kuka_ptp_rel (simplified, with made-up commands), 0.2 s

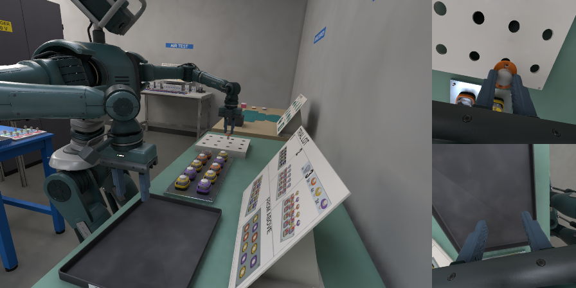R joints 106 103 -109 129 -90 85 -51, 282 -395 131, 2 11 -99, -98 21 0, 50. L joints 94 47 -103 88 -87 80 -63, 515 272 116, 0 1 -100, 98 -21 0, 22. Torso joints 439. Base. Camera 468 -856 414, -1 95 -31, 100 3 7

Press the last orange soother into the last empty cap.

L: PTP_REL {A1 0.22, A2 -0.63, A3 0.26, A4 9.47, A5 -1.43, A6 0.01, A7 10.21}
L: GRIP(12.1)
